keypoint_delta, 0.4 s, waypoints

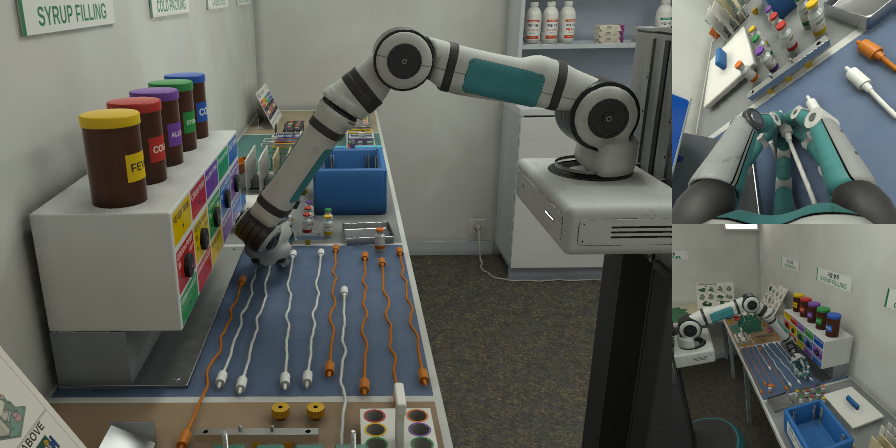R -149 542 1413, 2 48 88, -1 88 -48, 15, tips 0 -13 147, 13 -4 147, 10 13 148, -10 13 147, -13 -4 148. Base. Camera 1375, -1 33 94, 100 2 0

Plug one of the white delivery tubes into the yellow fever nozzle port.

R500496500500513492500488506t500515491i482506488m487483487r512483487l521507486 B500500500
